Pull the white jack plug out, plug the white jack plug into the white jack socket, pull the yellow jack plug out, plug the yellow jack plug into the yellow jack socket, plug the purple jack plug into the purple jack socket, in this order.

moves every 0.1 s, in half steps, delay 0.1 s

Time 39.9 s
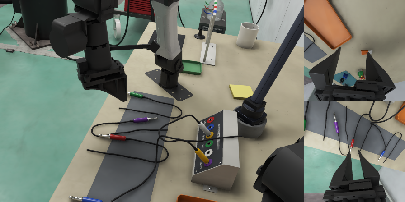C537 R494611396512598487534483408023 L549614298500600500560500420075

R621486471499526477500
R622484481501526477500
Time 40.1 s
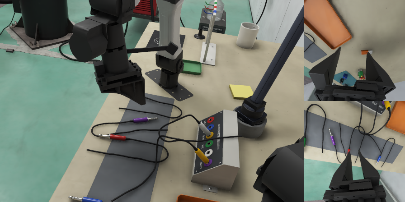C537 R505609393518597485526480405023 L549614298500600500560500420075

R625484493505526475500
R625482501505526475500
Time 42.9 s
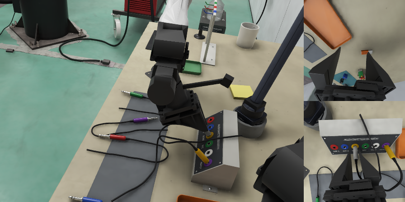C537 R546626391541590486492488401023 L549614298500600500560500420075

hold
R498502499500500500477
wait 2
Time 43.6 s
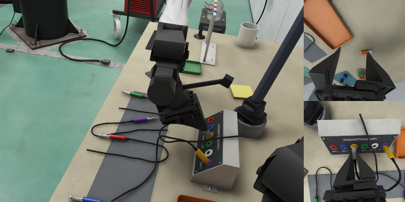C537 R546625390541590485492487401012 L549614298500600500560500420075

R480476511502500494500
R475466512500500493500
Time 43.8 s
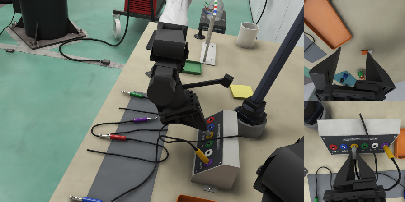C537 R545625391541590485492487401012 L549614298500600500560500420075

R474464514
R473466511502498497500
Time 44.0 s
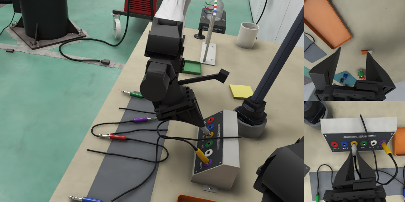C537 R543622391543589484491487401013 L549614298500600500560500420075

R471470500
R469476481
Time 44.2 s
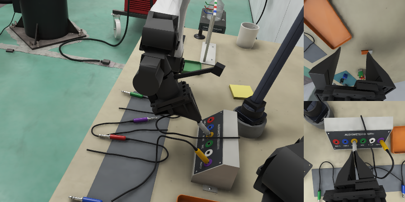C537 R540619392544588484492487401004 L549614298500600500560500420075

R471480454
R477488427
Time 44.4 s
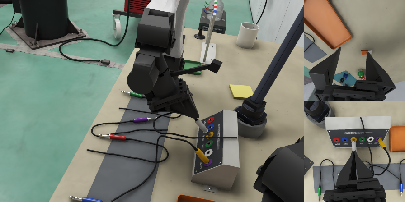C537 R538617391545588487493489401004 L549614298500600500560500420075

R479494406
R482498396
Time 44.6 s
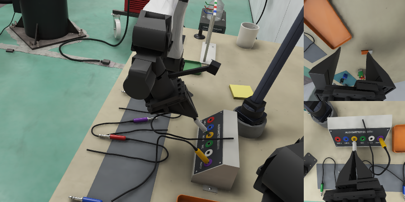C537 R537617391546589496495498400004 L549614298500600500560500420075

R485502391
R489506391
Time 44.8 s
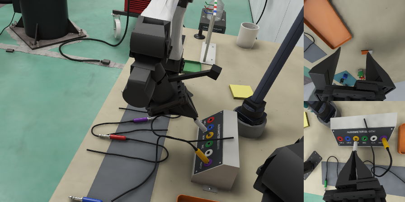C537 R537617391546589504497507400004 L549614298500600500560500420075

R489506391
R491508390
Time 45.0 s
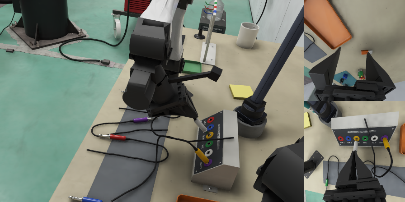C537 R538617391546588507498509400004 L549614298500600500560500420075

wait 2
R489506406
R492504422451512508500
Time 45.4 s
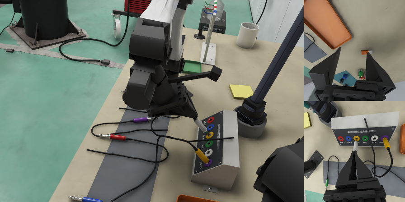C537 R538617391546588507498509400004 L549614298500600500560500420075

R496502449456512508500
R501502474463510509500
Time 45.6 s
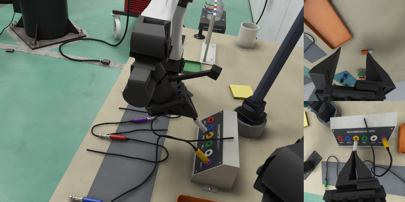C537 R538617391546589504497506400004 L549614298500600500560500420075

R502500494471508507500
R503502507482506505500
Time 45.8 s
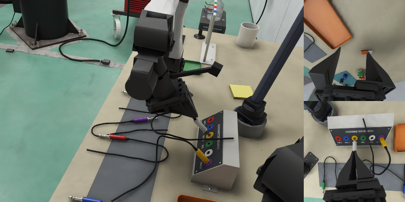C537 R538617391543590494494496400004 L549614298500600500560500420075

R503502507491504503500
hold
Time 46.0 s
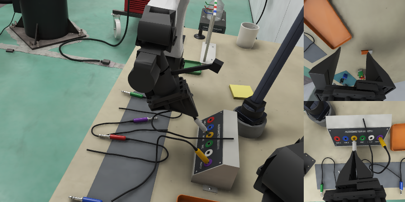C537 R539617392541590488493490401003 L549614298500600500560500420075

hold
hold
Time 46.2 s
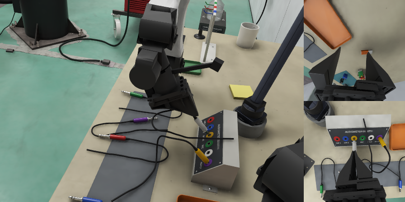C537 R539617393541590485492488401004 L549614298500600500560500420075

hold
R500502500502500501519
hold
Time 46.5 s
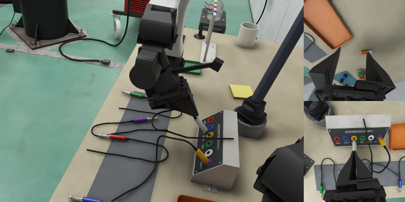C537 R539617393541590485492488401004 L549614298500600500560500420075

hold
R500502500
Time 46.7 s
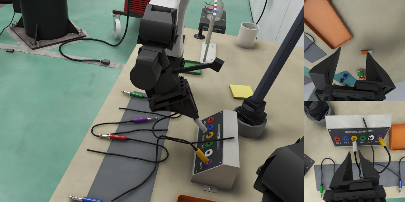C537 R539617393541590486492488401023 L549614298500600500560500420075

hold
hold
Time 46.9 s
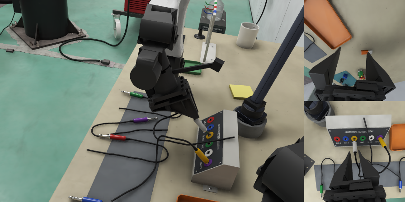C537 R539617393541590486492488401023 L549614298500600500560500420075

R503508499
R511520498
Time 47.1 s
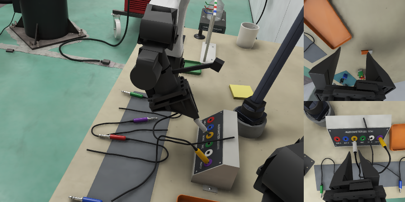C537 R539617393541590486492488401023 L549614298500600500560500420075

R518528495
R521528495
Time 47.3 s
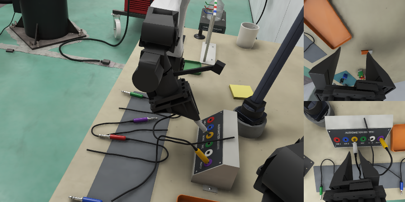C537 R540619393541590486492488401023 L549614298500600500560500420075

R517524497
R511516498
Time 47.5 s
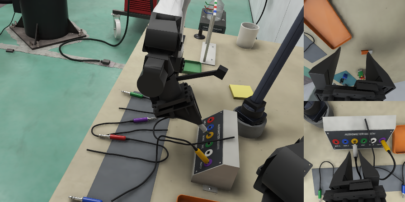C537 R542621392541590486492488401023 L549614298500600500560500420075

R506510499
R503506499
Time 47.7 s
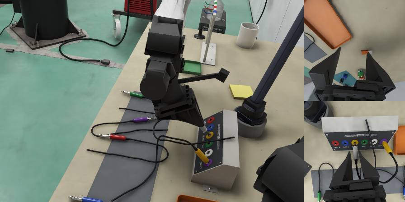C537 R543623392541590486492488401023 L549614298500600500560500420075

hold
hold
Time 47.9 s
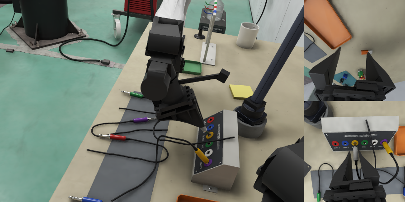C537 R544623392541590486492488401023 L549614298500600500560500420075

hold
R498504496499502504500
R495506494498504506500
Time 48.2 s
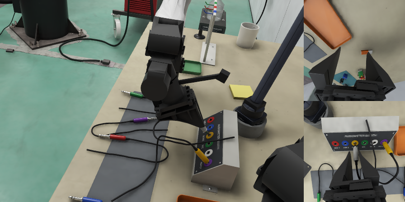C537 R544623392541590486492488401023 L549614298500600500560500420075

R492504494498506506500
R495502497499504504500
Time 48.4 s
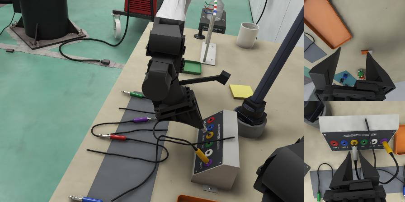C537 R543624391538591485491487401023 L549614298500600500560500420075

hold
R498502499
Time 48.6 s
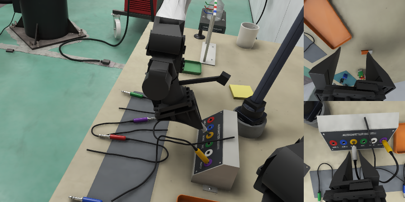C537 R543624391537592485490487401023 L549614298500600500560500420075

hold
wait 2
R498500499499500502477
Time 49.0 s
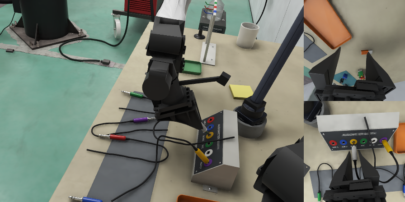C537 R543624391537592484490487401023 L549614298500600500560500420075

hold
hold
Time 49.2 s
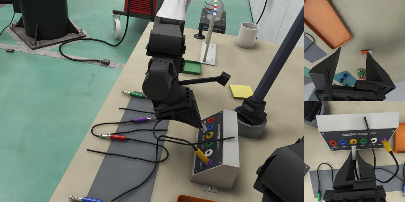C537 R543624391537592484490487401012 L549614298500600500560500420075

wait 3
R496496499501502503500
R489488502500502507500
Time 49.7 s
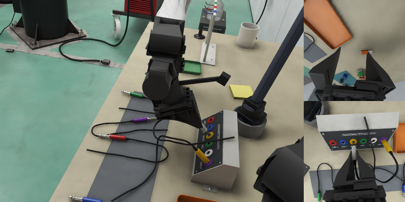C537 R543624391537592484490487401012 L549614298500600500560500420075

R481478504500502510500
R474472506
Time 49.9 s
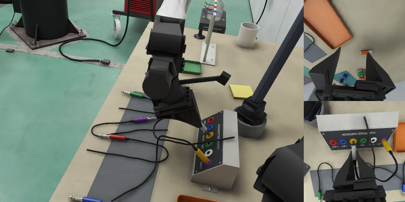C537 R542623391535592484490487401012 L549614298500600500560500420075

R471472497
R471478478
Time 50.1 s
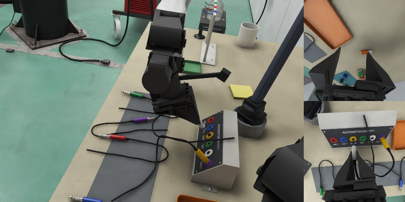C537 R540621391533593484490487401012 L549614298500600500560500420075

R475486454
R480494433
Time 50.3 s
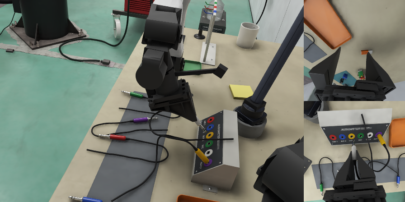C537 R537618390533593484490487401012 L549614298500600500560500420075

R490500430
R498508446
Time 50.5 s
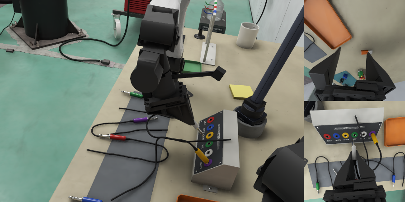C537 R535617384532593484490487401012 L549614298500600500560500420075

R505512467
R508510484
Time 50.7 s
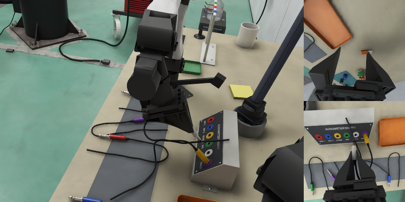C537 R534618378532593484490486401012 L549614298500600500560500420075

R506508492
hold
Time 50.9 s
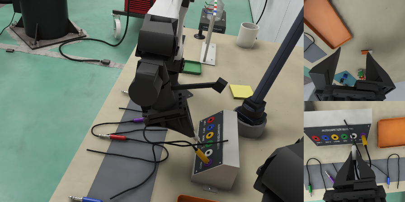C537 R535619377533593484490487401012 L549614298500600500560500420075

R501504498500500500500
hold
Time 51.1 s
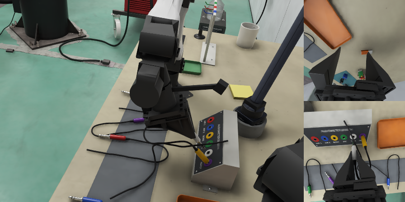C537 R536619376533593484490487401012 L549614298500600500560500420075

hold
hold
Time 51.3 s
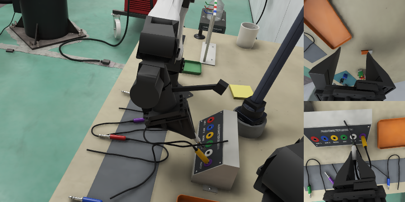C537 R536620376533593484490487401012 L549614298500600500560500420075

R505504496
R511510495
R513514495
